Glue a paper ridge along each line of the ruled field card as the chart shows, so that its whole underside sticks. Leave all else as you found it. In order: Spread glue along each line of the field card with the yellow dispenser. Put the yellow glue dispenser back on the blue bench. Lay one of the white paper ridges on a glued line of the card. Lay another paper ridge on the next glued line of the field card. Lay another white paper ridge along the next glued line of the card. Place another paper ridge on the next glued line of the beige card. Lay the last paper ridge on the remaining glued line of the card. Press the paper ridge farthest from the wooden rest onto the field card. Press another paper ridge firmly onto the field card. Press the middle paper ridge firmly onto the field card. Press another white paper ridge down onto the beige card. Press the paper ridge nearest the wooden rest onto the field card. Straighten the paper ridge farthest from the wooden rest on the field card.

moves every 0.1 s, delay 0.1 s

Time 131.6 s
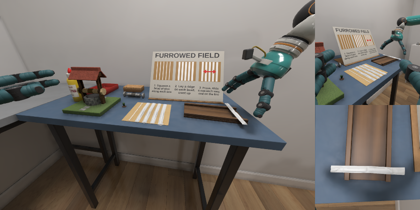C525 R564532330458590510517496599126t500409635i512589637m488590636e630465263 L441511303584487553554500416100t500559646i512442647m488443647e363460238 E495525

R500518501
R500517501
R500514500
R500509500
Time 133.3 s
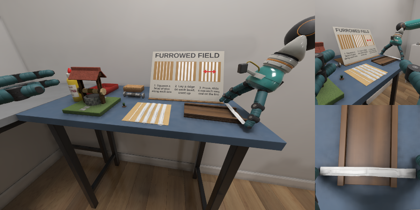C525 R564541330458590510517497598126t500418641i512578644m488583641e629469264 L441511303584487553554500416100t500559646i512442647m488443647e363460238 E495525

hold
hold
R500499500
R500497500
R500492500
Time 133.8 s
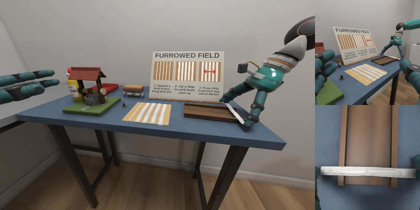C525 R564540330458590510517498598126t500418642i512577644m488583641e629469264 L441511303584487553554500416100t500559646i512442647m488443647e363460238 E495525

R499487500t500501500
R493481501
R485477504500500501500
R470478508500499502500
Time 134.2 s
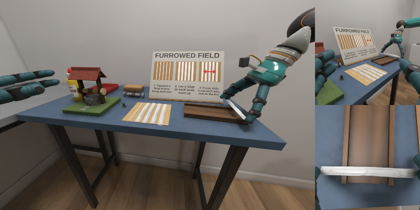C525 R562534331458590510517497598126t500418641i512577644m488583641e629467265 L441511303584487553554500416100t500559646i512442647m488443647e363460238 E495525

R455484510499498502500
R446489511499497502500e475512534
R444493511e471511535
R444496510500498501500e468512534
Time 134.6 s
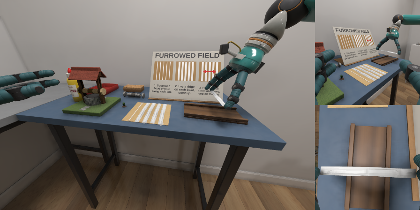C525 R539527335455589507514499599126t500418641i512577644m488583641e619472278 L441511303584487553554500416100t500559646i512442647m488443647e363460238 E495525

R444499509e465512532
R444500508500499500500e462510530
R443501506500499500500e459509529
R444504505501499500500e458508526
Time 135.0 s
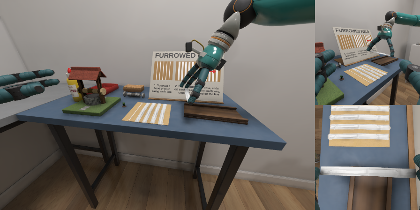C525 R514527339455589506512500599126t500418641i512577644m488583641e603476292 L441511303584487553554500416100t500559646i512442647m488443647e363460238 E495525

R444506504501499499500
R444508504
R445513502501500499500
R449517500
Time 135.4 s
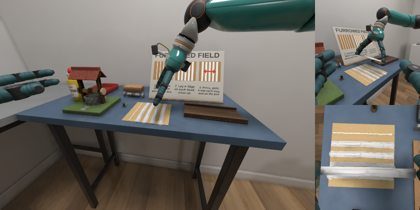C525 R493530340456590506510499599126t500418641i512577645m488583641e582480301 L441511303584487553554500416100t500559646i512442647m488443647e363460238 E495525

R457518499501501499500
R474519499
R489516500501501500500
R498510500
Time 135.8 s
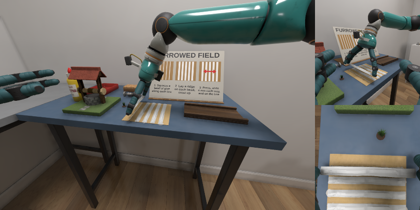C525 R478537340457590507511498599126t500418641i512577645m488583641e571484303 L441511303584487553554500416100t500559646i512442647m488443647e363460238 E495525

hold
R500500500
hold
R500501500
R500505499
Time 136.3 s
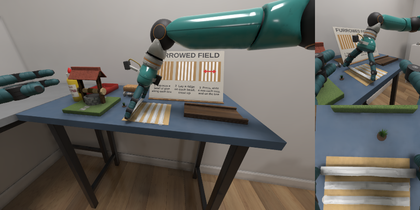C525 R478539340457590507512498599126t500418641i512577645m488583641e571485303 L441511303584487553554500416100t500559646i512442647m488443647e363460238 E495525

R500509499500499500500
R500510499e500501500
R500507500
R500503500
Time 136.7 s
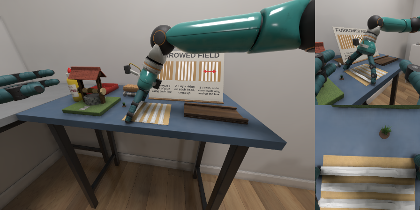C525 R478543339457590507511497599126t500418641i512577645m488583641e571485302 L441511303584487553554500416100t500559646i512442647m488443647e363460238 E495525

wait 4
Rt500501500m500499500
Rt500499499i500501499m500501499
Rt500497498i500503498m500503498
Rt500496498i500504498m500504498
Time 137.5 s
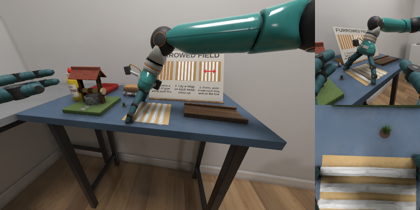C525 R478543339457590507511498599126t500417640i512578643m488584640e571486302 L441511303584487553554500416100t500559646i512442647m488443647e363459238 E495525

Rt500495497i500505497m500505497
Rt500493495i500510494m500505496
Ri500509494m500503497
Ri500507495
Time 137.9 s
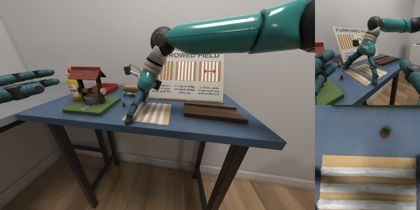C525 R477543339457590507511498599126t500410635i512587638m488589636e571486302 L441511303584487553554500416100t500559646i512442647m488443647e363459238 E495525

hold
Ri500502499m500501500
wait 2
R500496500
R500491500
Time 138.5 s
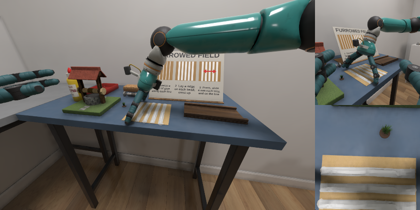C525 R478542339457590507511498599126t500409635i512590636m488590636e571485302 L441511303584487553554500416100t500559646i512442647m488443647e363459238 E495525

R500484500
R500480500
R500481501
R500486500
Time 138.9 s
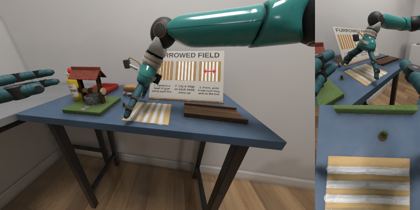C525 R478536339457590507511497599126t500409635i512590636m488590636e571482303 L441511303584487553554500416100t500559646i512442647m488443647e363459238 E495525

R500493499
R500497500
hold
hold
